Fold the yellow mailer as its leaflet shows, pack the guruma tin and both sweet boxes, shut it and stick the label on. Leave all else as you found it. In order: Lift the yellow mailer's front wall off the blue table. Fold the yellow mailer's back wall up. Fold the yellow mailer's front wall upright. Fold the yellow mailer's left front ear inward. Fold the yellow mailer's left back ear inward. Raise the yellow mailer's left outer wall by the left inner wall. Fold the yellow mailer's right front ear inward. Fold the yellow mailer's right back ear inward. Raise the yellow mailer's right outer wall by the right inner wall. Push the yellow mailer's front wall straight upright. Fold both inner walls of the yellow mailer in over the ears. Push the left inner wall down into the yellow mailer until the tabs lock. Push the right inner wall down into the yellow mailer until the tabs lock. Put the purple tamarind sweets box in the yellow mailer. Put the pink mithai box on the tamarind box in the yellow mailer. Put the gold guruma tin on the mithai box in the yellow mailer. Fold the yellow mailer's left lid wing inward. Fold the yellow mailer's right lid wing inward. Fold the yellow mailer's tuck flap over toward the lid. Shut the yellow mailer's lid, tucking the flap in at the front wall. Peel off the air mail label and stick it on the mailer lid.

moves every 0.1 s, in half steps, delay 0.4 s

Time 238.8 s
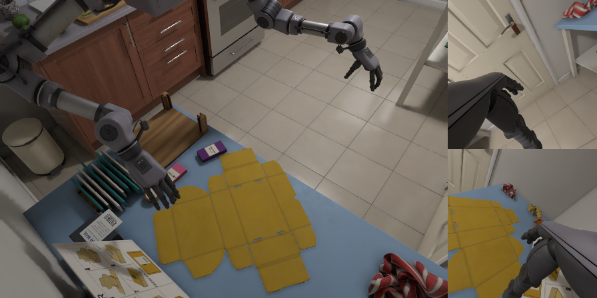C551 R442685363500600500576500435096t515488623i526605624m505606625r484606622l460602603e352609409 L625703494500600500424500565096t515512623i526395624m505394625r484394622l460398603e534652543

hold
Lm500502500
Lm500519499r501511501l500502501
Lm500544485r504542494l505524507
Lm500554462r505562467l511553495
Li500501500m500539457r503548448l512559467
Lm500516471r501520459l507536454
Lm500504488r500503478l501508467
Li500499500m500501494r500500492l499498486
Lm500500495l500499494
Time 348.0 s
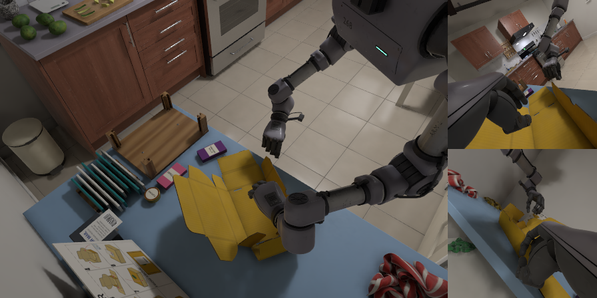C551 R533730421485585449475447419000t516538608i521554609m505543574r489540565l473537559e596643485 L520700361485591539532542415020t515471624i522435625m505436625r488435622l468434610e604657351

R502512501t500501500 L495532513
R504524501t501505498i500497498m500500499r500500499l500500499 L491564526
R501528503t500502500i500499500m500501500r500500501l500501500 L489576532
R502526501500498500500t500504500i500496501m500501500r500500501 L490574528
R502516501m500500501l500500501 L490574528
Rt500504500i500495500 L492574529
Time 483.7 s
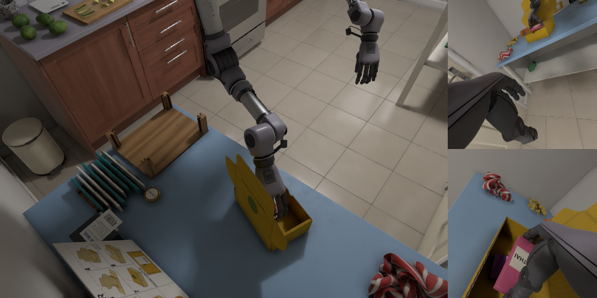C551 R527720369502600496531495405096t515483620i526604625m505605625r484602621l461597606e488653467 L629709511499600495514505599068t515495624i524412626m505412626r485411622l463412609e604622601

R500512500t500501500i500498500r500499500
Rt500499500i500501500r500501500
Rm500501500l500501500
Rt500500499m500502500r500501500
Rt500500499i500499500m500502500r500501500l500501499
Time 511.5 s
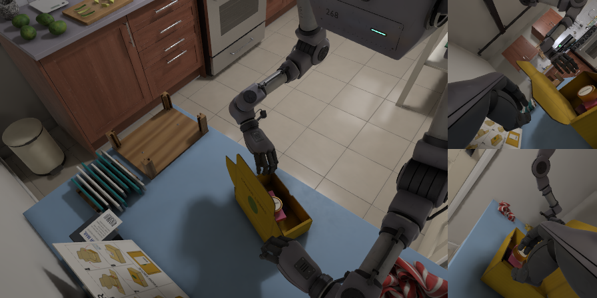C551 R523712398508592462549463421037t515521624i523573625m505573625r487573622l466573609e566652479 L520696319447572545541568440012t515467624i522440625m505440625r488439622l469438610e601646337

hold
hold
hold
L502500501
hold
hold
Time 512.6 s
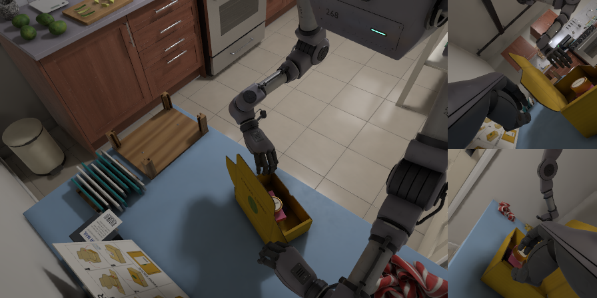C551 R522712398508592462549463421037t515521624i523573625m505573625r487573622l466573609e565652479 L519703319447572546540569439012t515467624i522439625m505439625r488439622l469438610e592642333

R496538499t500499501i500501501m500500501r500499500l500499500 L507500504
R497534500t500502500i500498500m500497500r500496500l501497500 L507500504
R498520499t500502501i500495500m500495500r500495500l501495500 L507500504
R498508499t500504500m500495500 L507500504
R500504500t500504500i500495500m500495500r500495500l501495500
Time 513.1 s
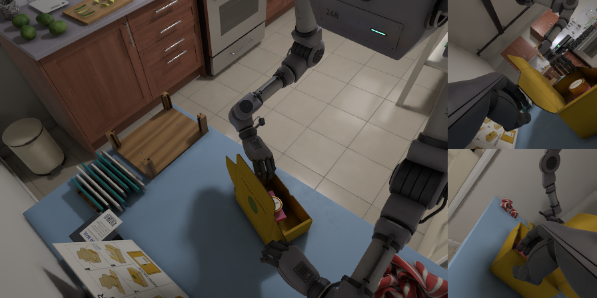C551 R521722398509592461549462421029t515526624i522569625m505570625r487569622l467570609e562653477 L522703320447572546540568439012t515467624i522439625m505439625r488439622l469438610e595643335

R500506500t500504500i500495500m500495500r500495500l501494500 L502500501
R500510500t500504500i500495500m500495500r500495500l501494500
R500510500t500504500i500495500m500495500r500495500l501496500 L500500500
R500506500t500499500i500495500m500495500r500495500l500500499
Rt500505498i500498499m500499499r500496500l500498499
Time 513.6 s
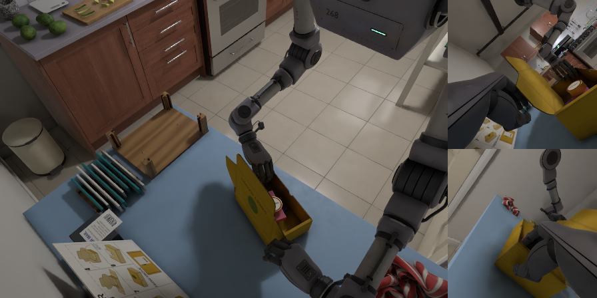C551 R521727398508592461549463421019t515530624i522564625m505564625r488563622l468564610e559654476 L523703321447572546540568439012t515467624i522439625m505439625r488439622l469438610e597645336

R500502500500502500500t502518494i499493497m500497498r500497499
Rt503529488i499488494m500495497r500495498l500499500
Rt504531486i499486494m500494497l500498500
Ri499486494m500493497r500494498
Rl500496499
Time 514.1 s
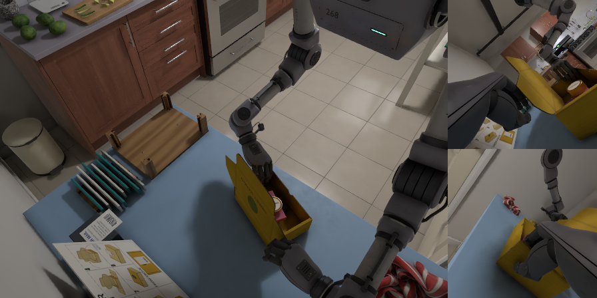C551 R521728398508592462549463421010t515533624i521557625m505558625r488557622l469561609e559654476 L523703321447572546540568439012t515467624i522439625m505439625r488439622l469438610e597645336

R500498500
hold
R500498500
hold
hold
hold
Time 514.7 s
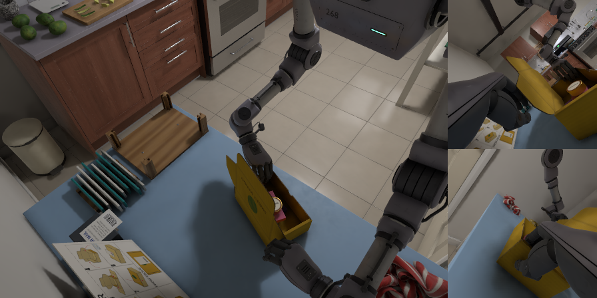C551 R521728398508592462549463421005t515536623i521556624m505557624r488557622l469561609e559654476 L523703321447572546540569439012t515467624i522439625m505439625r488439622l469438610e597645336

R500504500
R500510500
R500514500
R500518500
hold
R501514498l500498500
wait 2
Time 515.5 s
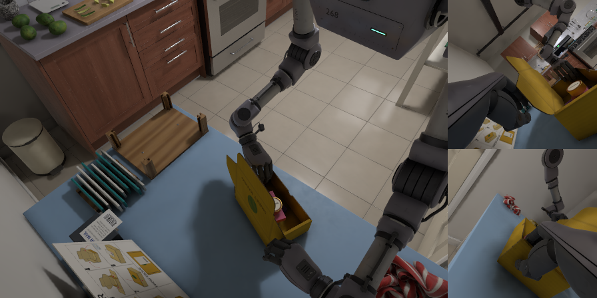C551 R521729398508592461549463421004t515538623i521557624m505557624r488557622l469562609e559654476 L523703321447572546540569439012t515467624i522439625m505439625r488439622l469438610e597645336

R503516497 L515502507500502500500
R503518497 L528504514
R503520497 L537506516500498503500
R503520497 L534506516500492506500
R503520497 L534506522499486510500
R503522497 L530504526501482514500
L526504534503480515500
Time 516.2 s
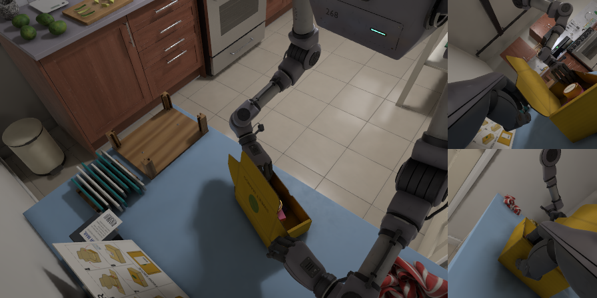C551 R521730398508592461549463421004t515539622i521558625m505558625r488558622l469563610e558654475 L527704323447571546540569439012t515467624i522439625m505439625r488439622l469438610e601646338

L521504534501482514500
L514502520501488508500i500498501
hold
Li500497501
hold
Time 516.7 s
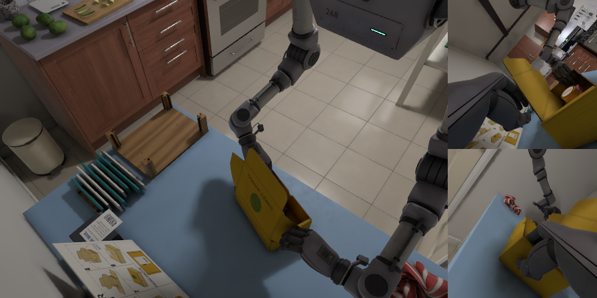C551 R521730398508592461550463422003t515540621i521558625m505558625r488559623l468564610e558654476 L534705330434565538541573446012t515467624i522441625m505439625r488439622l469438610e617651347

L502500501i500497501
Li500496501
L501500511500496506500
L504504532501484514500
L505508552503476518500i500496500
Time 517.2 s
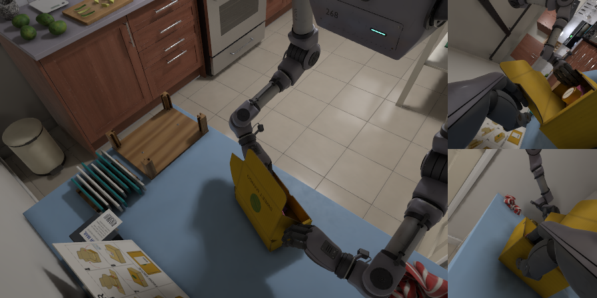C551 R521730398508592461550463422003t515540621i521558625m505559625r488559623l468564610e558654475 L535705332431563536541574447012t515467624i522441625m505439625r488439622l469438610e622652350

L500508558503474521500
L487506552503476521500
L478508547503478521500
R504522495 L472508545504480520500
L468510543504482517500i500498501
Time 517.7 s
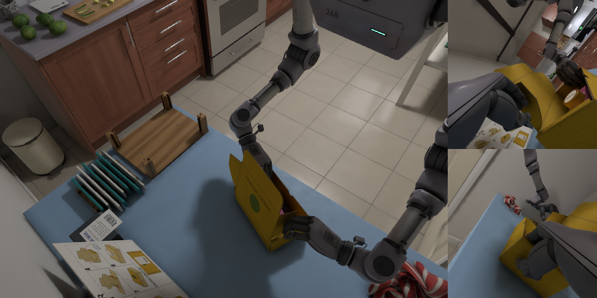C551 R521730398508592461550463422003t515540621i521558625m505559625r488559623l468564610e558654475 L535706339421555527539579453012t515467624i522439625m505439625r488439622l469438610e627653357

L464510535502488510500i500499501
L465510528500494506500i500502500
R504522498 L466508518m500499501
L470508511i500502499
L476506506
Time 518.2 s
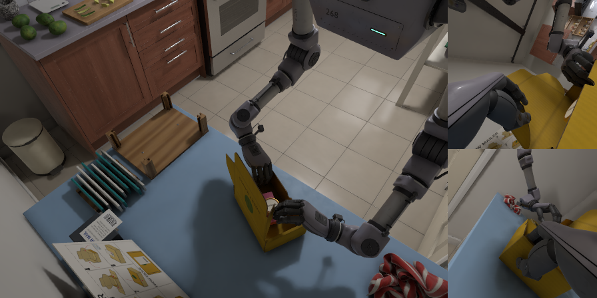C551 R521730398508592461549463421003t516541621i522560625m505559625r488558623l469562610e558654475 L527708351409540512533587463013t515467624i522437626m505440625r488439622l469438610e626656369

L489502504
Lr500499500
hold
L500500497
hold
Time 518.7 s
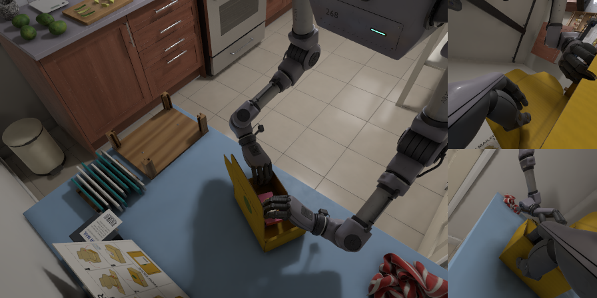C551 R521730398507592461549463421003t516542621i522560625m505559625r488558623l469562610e558654475 L519710356408538511532588464013t515467624i522439625m505439626r488440622l469438610e618657372

hold
hold
hold
Lr500498501
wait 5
L501500496
hold
hold
hold
L493498496500504500500
L485496493500508500500
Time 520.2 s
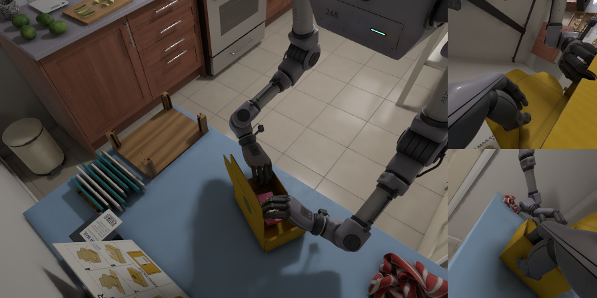C551 R521730398507592461549463421003t516542621i522560625m505559625r488558623l469562610e558654475 L519710356408538511532587464013t515467624i522439625m505439626r488439622l469438610e617657372

L481496491500508500500
L482498493501508498500
hold
L497500497
hold
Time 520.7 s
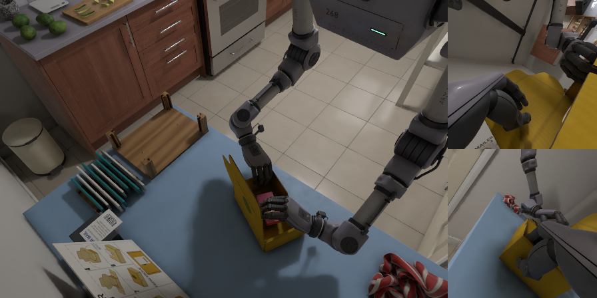C551 R521730398507592462549463421003t516541621i522560625m505559625r488558623l469562610e558654475 L517709355409538514531588462013t515467624i522439625m505439626r488439622l469438610e615657370

hold
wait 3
R506518500t501512496i499491497m500496498r500497499l500499500 L520496489
R506516500t500501500i500499500m500499500r500499500l500500501 L543492481498502499500
Rt500499500i500501500m500501500r500501500l500501500 L555490489498504496500
L557490504500508494500
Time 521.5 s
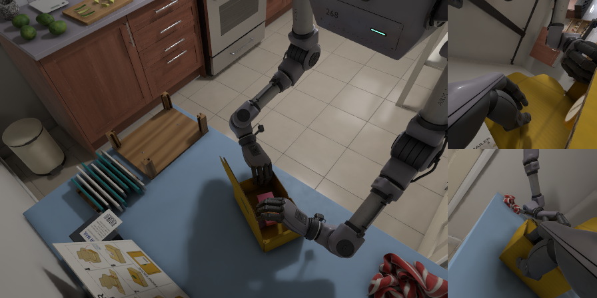C551 R521730398507592462549463421003t516542620i522560625m505559625r488558623l469562610e558654475 L515709354409538517530588462013t515467624i522439625m505439626r488439622l469438610e612656368

Rt500501500m500501500r500501500l500502500 L559494517498510493500r500501500
R502506501t500501500i500500499m500501500r500502500l500502500 L563496523496512489500t500502500i500498500m500498500r500499499l500498500
Rt500497500i500504500m500505500r500505500l499505500 L567498521492516482500t500505500i501495500m500494500r500495500l499495500
Rt500488501i501509500m500509500r499511499l499507499 L566502512486520477500t500508500i501492500m500491500r499492500l499493500
Rt500480502i501513500m500512500l498508500 L550506501481524470500t500510500i501490500m500490500r499490500l498492500
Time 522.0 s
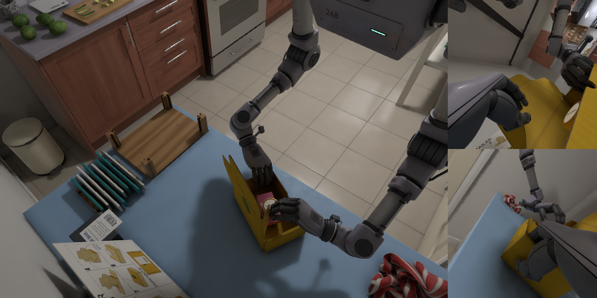C551 R521732397508592462549463421008t515538621i522563625m505560625r488559623l469563610e558654475 L527707353411542520531586460013t515467624i522439625m505439625r488438622l469438610e623656369

R502498501t500481502i501512500m500512500r499509499l498510500 L528506490478528465500l499493500
R500478500500504500500t500490501i501507500r499509500 L516506482475530462500r500497500
R506458500500508500500t500496501i500502500 L510508477475530462500
R507450501500510500500 L504508477475530462500
R506448500500510500500m500501500 L498508477475530462500
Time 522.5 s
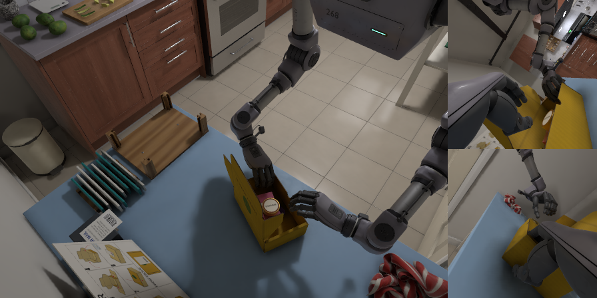C551 R521732397508592461548463421035t515523623i523574625m505572625r487570622l467572610e557654475 L544708357427563528540572443032t515477624i523429625m505429625r487429622l467430610e638653372

R504446498 L491510474475530462500
R499452504500502500500t500503500i500498500m500498500r500498500 L487508473476528463500
R470470532498502499500t500507500i500495500m500494500r501494500l501496500 L486504483486516477500
R441492562t500510500i499492500m500491500r501491500l501493500
R424500575496502499500t500511500i499490500m500490500r501490500l502490500
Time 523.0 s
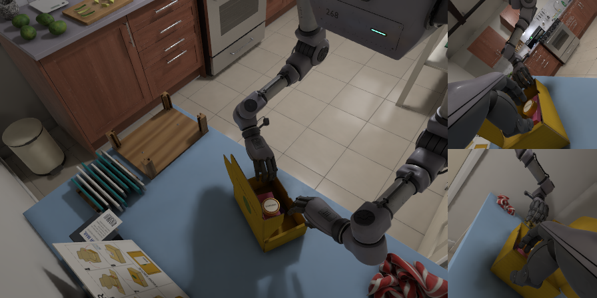C551 R522720397505592461543463418047t515516624i523578625m505578625r486578622l465578610e565652478 L547711350463589526540540418037t515479624i523427625m505427625r487427622l466427610e628656370

R418498570493502499500t500511500i499490500m500490500r501490500l502490500 L500500500500502500500
R413494554491504498500t500504500m500495500r501494500
R406492535487506497500t500503500i500495500m500495500r500495500l501495500
R403488505478508494500t500503499i500498500m500499500l501497500
R406484477474512493500t501514496i499493498m500496499
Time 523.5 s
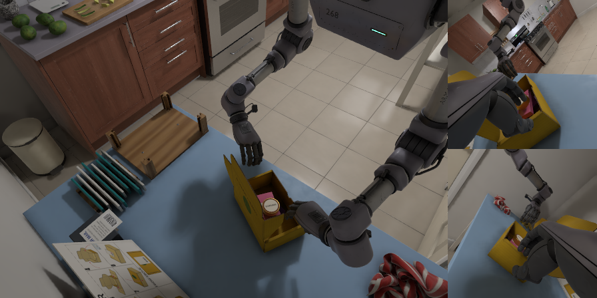C551 R510714410505591459541461418025t515527625i522568625m505567625r487567622l467569610e554650494 L546712347478595521536528411037t515479624i523427625m505427625r487427622l466427610e615657371

R427482447473512492500t500501500i500498500m500499500 L500500500
R448482423473512492500t500506498i500496499m500497499
R479484408477510493500t499494502i500502501m500500501
R502488409483508496500m500501500
R509494444491506498500
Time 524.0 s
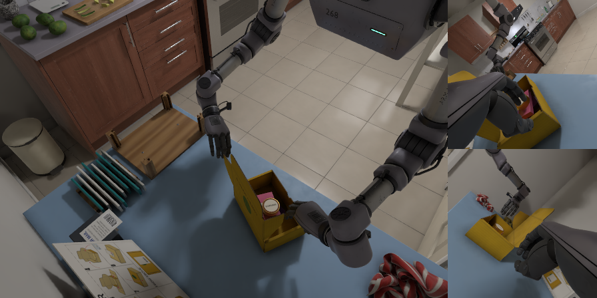C551 R484710412506582443532445423006t516538623i522559624m505560625r488561622l469562610e527645503 L546712347478595521536528411037t515479624i523427625m505427625r487427622l466427610e615657370

hold
hold
hold
hold
hold
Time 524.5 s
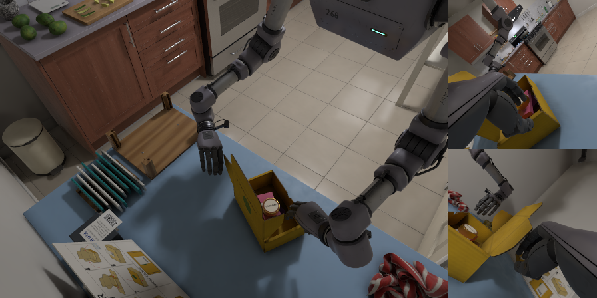C551 R481707392505572430524431431012t515533624i522561625m505561625r488561622l469562610e525652487 L546712347478595521536528411037t515479624i523427625m505427625r487427622l466427610e615657371

R500502500
R502502501 L499500502
R502502501
hold
hold
hold
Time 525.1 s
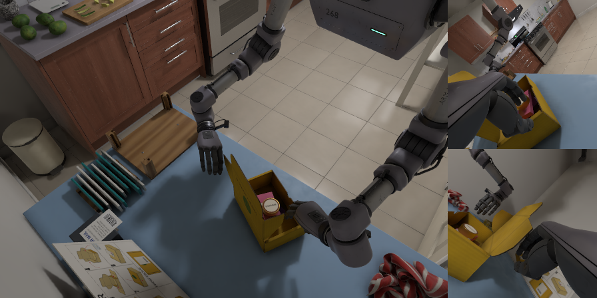C551 R481707392505572430524432431013t515533624i522561625m505561625r488561622l469562610e525652487 L546712347478595521536528411037t515479624i523427625m505427625r487427622l466427610e615657371

R500496500 L500522500t500499500i500501500m500501500
R502494501 L497544500t500497500m500502500r500502500l500501500
R503494503 L494546500t500498500i500499500m500501500l500502500
R503492503 L496540499t500492499i500502500m500502499r500504500l501505500
R503492503500498500500 L497538497t500499500i500500501m500502500r500501500l500500499
R503492503 L497536497t500497500i500504500m500505500r500504500l500502500
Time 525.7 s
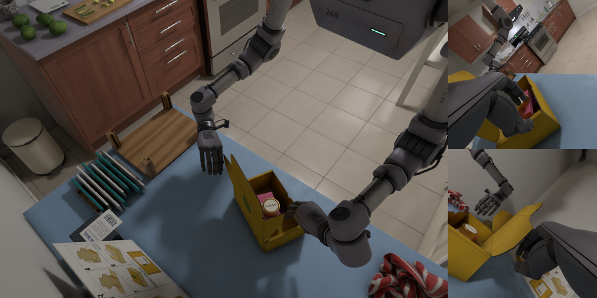C551 R481707392505572430524432431013t515533624i522561625m505561625r488561622l469562610e525652487 L545714347478595521536528411036t515479624i523427625m505427625r487427622l466427610e614657371

R503492503 L498520499t500497500i500505500r500505500l501504500
R503494503 L500506500i499506500m500505500r500505500
R502496501 L500504500t500497500i500505500m500505500r500505500l501505500
L498508499t500497500i500505500m500505500r500505500l501505500
L500510500500498500500t500497500i500505500m500505500r500505500l501505500
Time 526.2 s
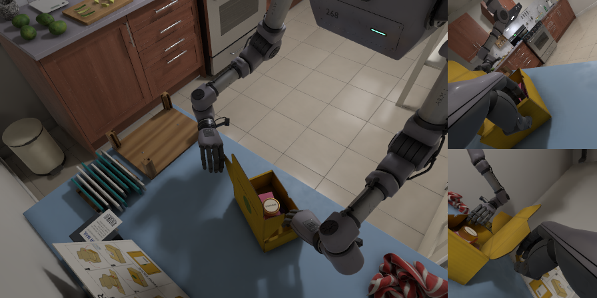C551 R482705393505572431525432431013t515533624i522561625m505561625r488561622l469562610e526651489 L544725347478595521536528411029t515474624i523429626m505431625r487431622l467429609e610656368

L500510500t500497500i500505500m500505500r500505500l501506500
Lt500497500i499505500m500505500r500505500l501505500
Lt499500500m500502500l501504500
Lt501488496i500506497m500502498r500503500
Lt503476490i499511495m500505497r500504498l500504499
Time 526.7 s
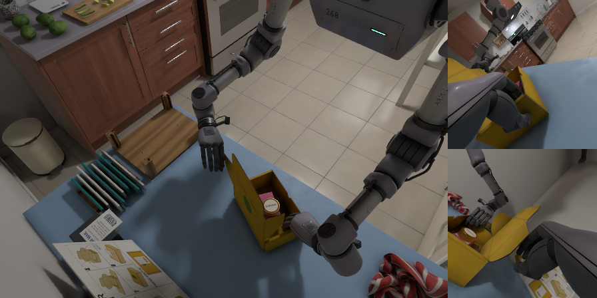C551 R482704393505572431525432431013t515533624i522561625m505561625r488561622l469562610e526651490 L544727347478595521536528411015t515469624i522438625m505439625r488440622l469438610e609656368

Lt504469486i499513494m500507497r500506498l501505499
L500500500500500500500m500506497
Li499514494m500507497
L500504500r500506497
L500510500l500505499
